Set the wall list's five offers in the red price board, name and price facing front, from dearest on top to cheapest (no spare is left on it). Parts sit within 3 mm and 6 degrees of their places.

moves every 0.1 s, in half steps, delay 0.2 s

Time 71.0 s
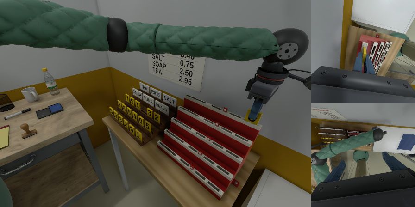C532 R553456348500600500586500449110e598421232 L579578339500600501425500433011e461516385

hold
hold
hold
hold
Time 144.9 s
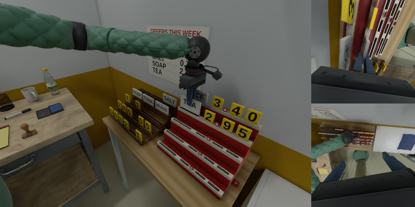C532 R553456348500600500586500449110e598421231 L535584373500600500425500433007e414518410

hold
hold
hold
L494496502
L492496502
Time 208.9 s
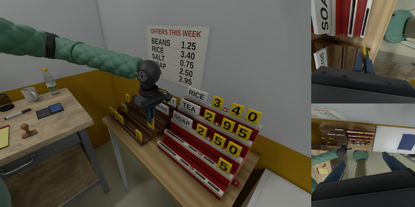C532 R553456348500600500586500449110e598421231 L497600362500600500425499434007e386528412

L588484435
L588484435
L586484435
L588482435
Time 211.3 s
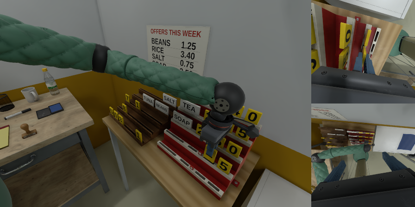C532 R553456348500600500586500449110e598421232 L545606327500600500425500434007e438538393

L498504499
L498510499
L498512499
L498514499
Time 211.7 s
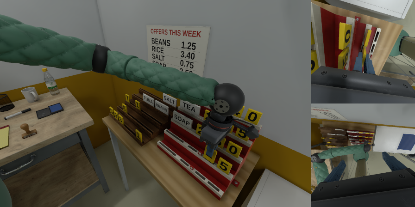C532 R553456348500600500586500449110e598421232 L545608327500600500425500434007e438539392

L496516499
L496512499
L496504499
hold
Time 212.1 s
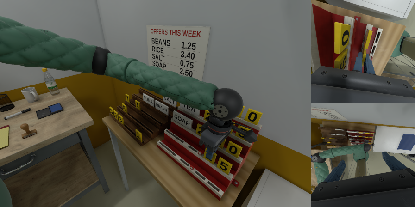C532 R553456348500600500586500449110e598421232 L546611327500600500425500434007e438540392

hold
L496500499500500500510
L496500499500500500506
hold
L498496501
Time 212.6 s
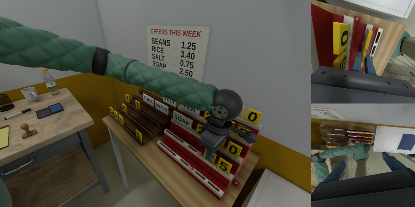C532 R553456348500600500586500449110e598421232 L545612327500600500425500434017e438541392

hold
hold
hold
hold
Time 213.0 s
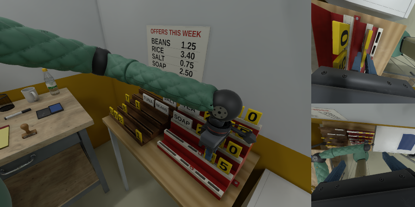C532 R553456348500600500586500449110e598421232 L545612327500600500425500434013e438541392

L498482499500500500509
L498466499
L496450501e508472508
L492442502e505470511
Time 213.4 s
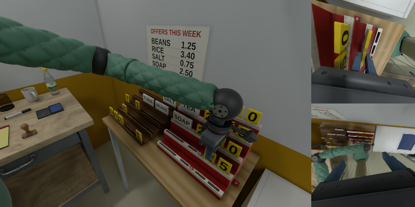C532 R553456348500600500586500449110e598421232 L546608327500600500425500434022e438539392

L478446510
L458460522
L431478537
L414494550
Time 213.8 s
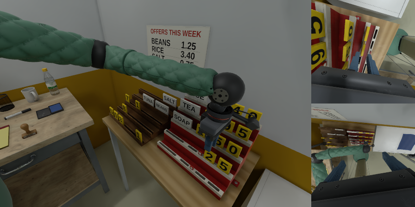C532 R553456347500600500586500449110e598421232 L541598329500600500425500434022e435533397

L407506554
L405512555e408496534
L405514553e405494530
L407514552e402494527
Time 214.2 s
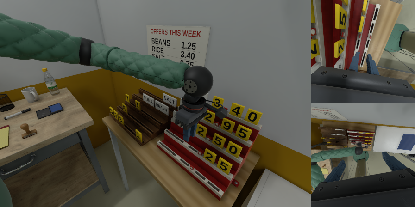C532 R553456348500600500586500449110e598421232 L523599341500600500425500433022e415532405

L405518553
L407518554
L407520554
L408522552
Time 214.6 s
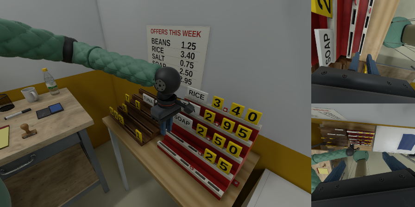C532 R553456347500600500586500449110e598421231 L503603353500600500425500434022e392531410

L407526552
L412528551e409490502
L427530543
L444528532
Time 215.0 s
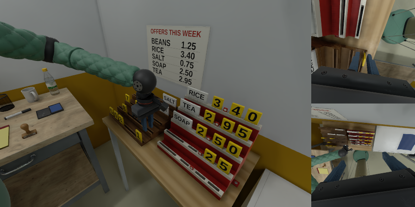C532 R553456348500600500586500449110e598421231 L484609364500600500425500434022e370530412

L467524517
L485520506
L494510502
hold
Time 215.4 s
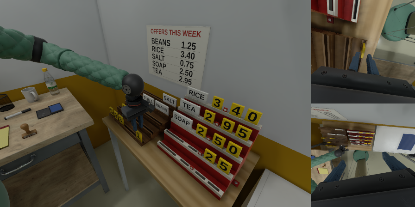C532 R553456348500600500586500449110e598422231 L476615369500600500425500434022e361530411

L498498499
hold
hold
hold
hold
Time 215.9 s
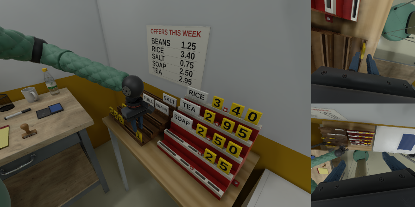C532 R553456348500600500586500449110e598422231 L476615369500600500425500434022e361531411

hold
L499498498
hold
hold
L498498499
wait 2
L498510499
L498522499
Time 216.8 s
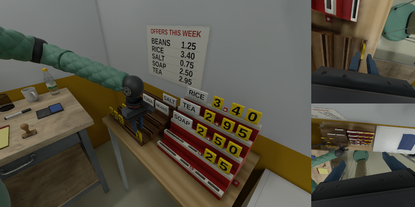C532 R553456348500600500586500449110e598422231 L476615369500600500425500434022e361531411

L498532499
L498534501
L498530501
L498520499
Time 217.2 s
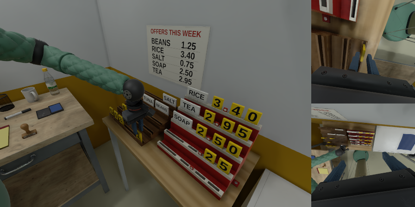C532 R553456348500600500586500449110e598422231 L477621369500600500425500434022e362534410

L498508499
hold
hold
L496498499500500500478
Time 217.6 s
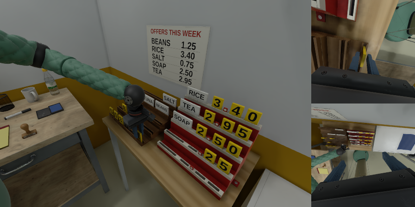C532 R553456348500600500586500449110e598422231 L477625369500600500425500434022e362536409

hold
hold
hold
hold
hold
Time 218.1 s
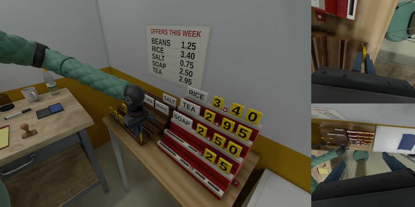C532 R553456348500600500586500449110e598422231 L476625369500600500425500434007e362536409

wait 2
L498484499
L499466498
L505444496e511474509
L516428489e522468513
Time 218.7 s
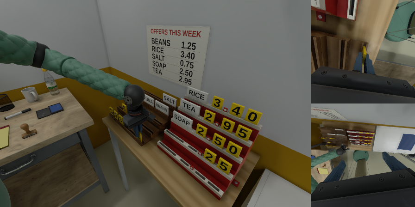C532 R553456348500600500586500449110e598422231 L476623369500600500425500434007e362534409

L538430479e547476512
L559442467
L580458458
L589470455
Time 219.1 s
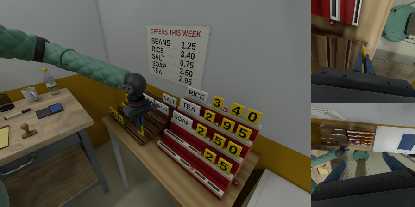C532 R553456348500600500586500449110e598421231 L482610366500600500425500434007e370529412

L593478452
L593482452e611508488
L593484452e610506485
L593486452e608510477
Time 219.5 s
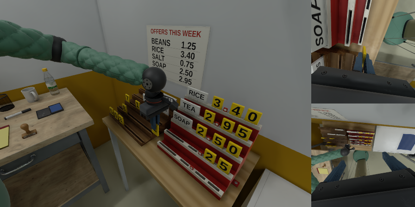C532 R553456348500600500586500449110e598421231 L502604356499600500425499434007e393531410

L591490452e604512472
L587496454e599512469
L572506460
L558512468
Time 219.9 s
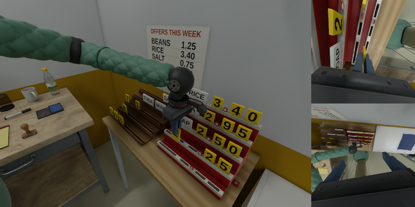C532 R553456347500600500586500449110e598421231 L522602346499600500425499434007e415532405

L533516483
L512514492
L499508498
L498502499
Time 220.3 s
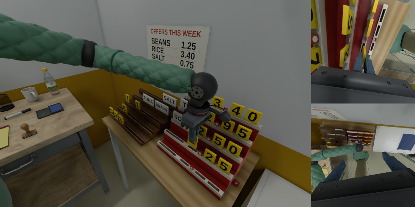C532 R553456348500600500586500449110e598421232 L534605340499600500425499434007e424535401

hold
hold
hold
hold
